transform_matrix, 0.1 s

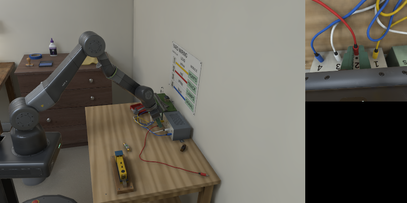R 701 192 39, 42 8 -91, -19 98 -1, 11. Base. Camera 533 -1015 815, 9 88 -46, 100 -8 4
matrix: -0.888 -0.194 0.416 0.701 -0.178 0.981 0.078 0.192 -0.423 -0.005 -0.906 0.039; gripper: 0.011
base: 0.000 0.000 0.000

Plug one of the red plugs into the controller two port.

matrix: -0.888 -0.194 0.416 0.705 -0.178 0.981 0.077 0.193 -0.424 -0.006 -0.906 0.040; gripper: 0.001
